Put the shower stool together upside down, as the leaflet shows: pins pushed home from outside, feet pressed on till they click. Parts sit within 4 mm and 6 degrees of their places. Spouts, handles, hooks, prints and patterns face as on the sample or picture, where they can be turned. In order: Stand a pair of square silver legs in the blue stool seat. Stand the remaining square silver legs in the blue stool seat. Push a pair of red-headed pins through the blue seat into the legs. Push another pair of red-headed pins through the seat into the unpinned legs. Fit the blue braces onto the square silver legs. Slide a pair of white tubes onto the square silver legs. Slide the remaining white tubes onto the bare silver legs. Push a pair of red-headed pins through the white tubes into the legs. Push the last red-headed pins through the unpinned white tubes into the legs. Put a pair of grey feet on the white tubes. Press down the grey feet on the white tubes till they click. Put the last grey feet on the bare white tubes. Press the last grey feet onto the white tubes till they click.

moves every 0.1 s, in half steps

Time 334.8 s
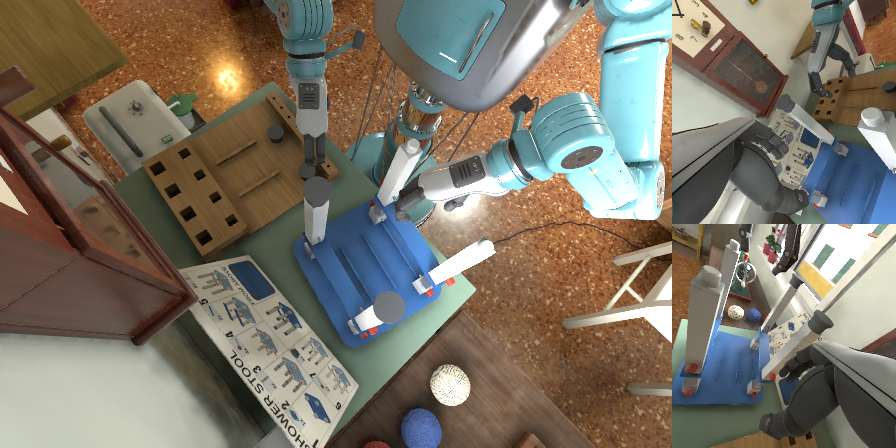C571 R502655342510599501494502400058t515510624i521583626m504583625e469619432 L544633301499600491599502514058t515490624i521417626m504417625e625629309

R496524493500498500500 L504502510
L500502503
hold
R500500500
hold
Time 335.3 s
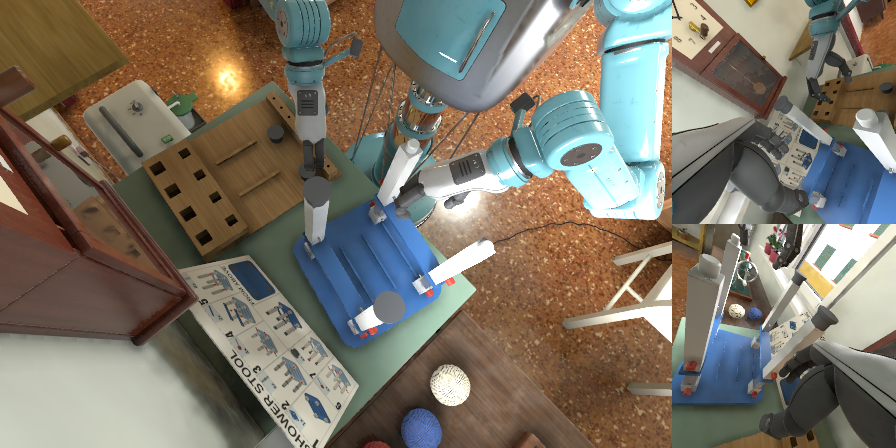C571 R502658342510599501495502400058t515510624i521583626m504583625e470621432 L545633302499600491599502513058t515490624i521417626m504417625e626629309

L500500500 B499496499
B498486495
B496471490
B493457485
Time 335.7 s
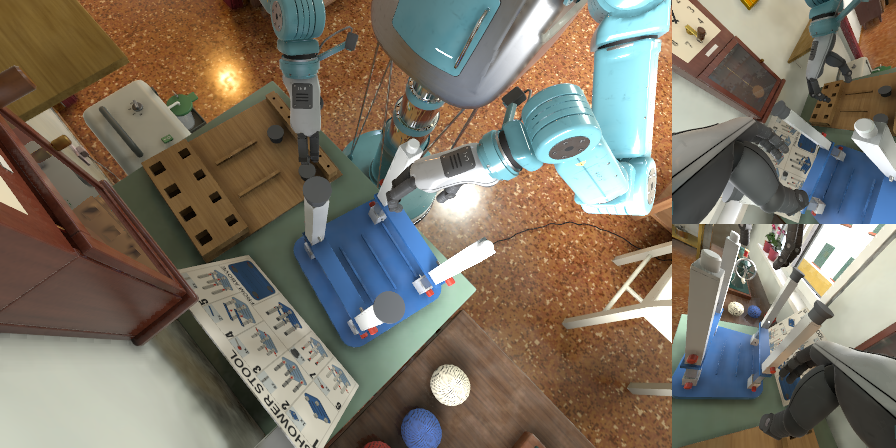C571 R497658347510600502494502400058t515510624i521583626m504583625e467621438 L540633307498600491599503512058t515490624i521417626m504417625e621629313

B491448482
B491444480
B491446481
B492452483
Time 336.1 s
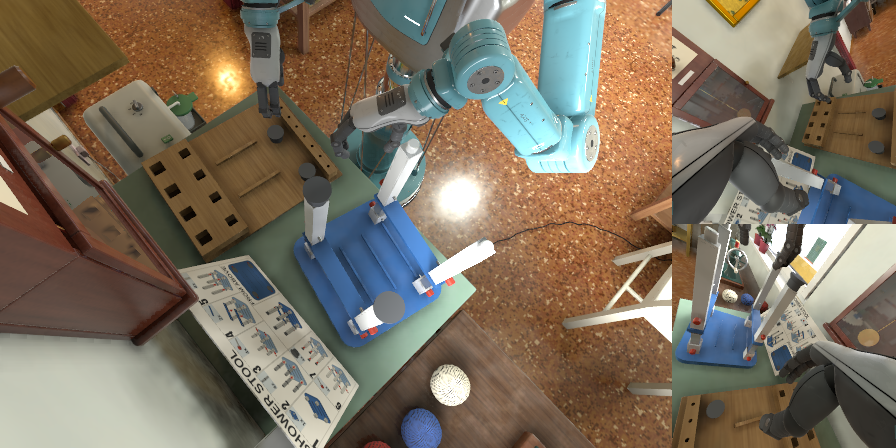C571 R479658373510599501488502401058t515510624i521583626m504583625e454621465 L519633330498600491600502506058t515490624i521417626m504417625e600629331

B493462487
B496475491
hold
hold
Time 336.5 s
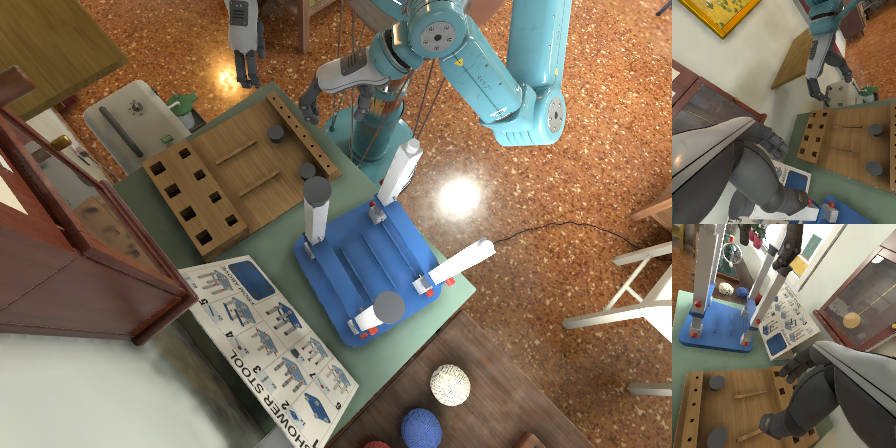C571 R470658386510599500485501401058t515510624i521583626m504583625e448621479 L509633343498600491600502503058t515490624i521417626m504417625e590629340

hold
hold
hold
hold
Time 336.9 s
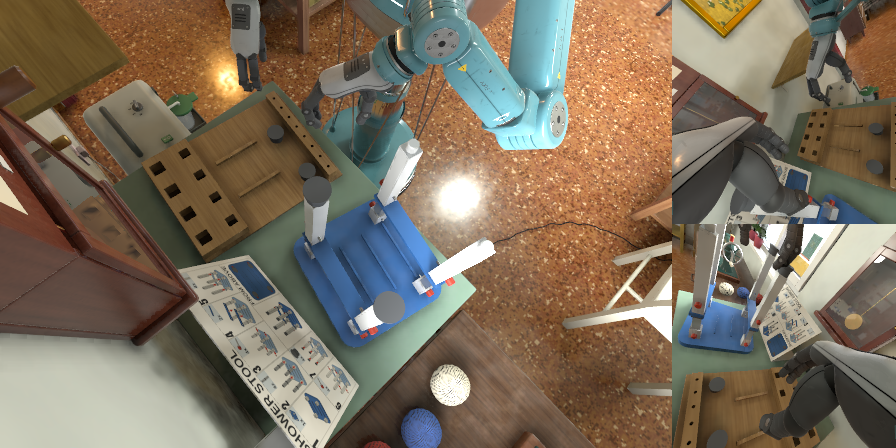C571 R471658385510599500485502401058t515510624i521583626m504583625e448621478 L510633341498600491600502503058t515490624i521417626m504417625e591629340

hold
hold
hold
hold
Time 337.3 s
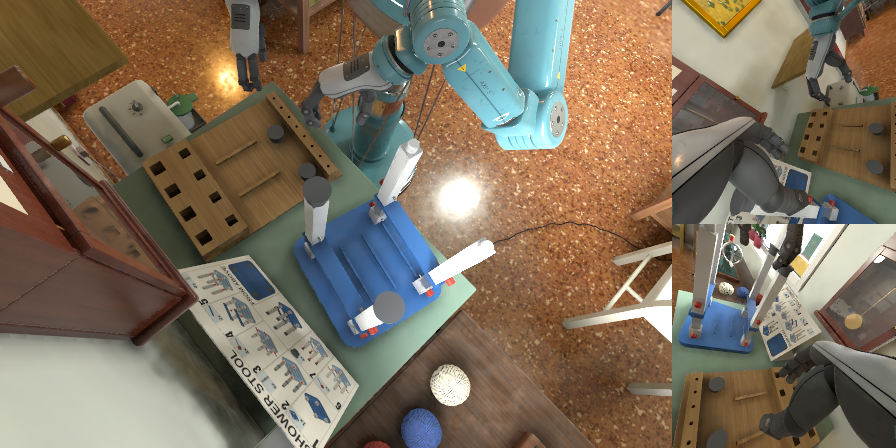C571 R471658385510599500485502401058t515510624i521583626m504583625e448621478 L510633341498600491600502503058t515490624i521417626m504417625e591629340

R500512500 L498514509
R499524501500498500500 L498534517499502501500
R499542504 L497556530
R499554507499498499500 L498572538499502501500
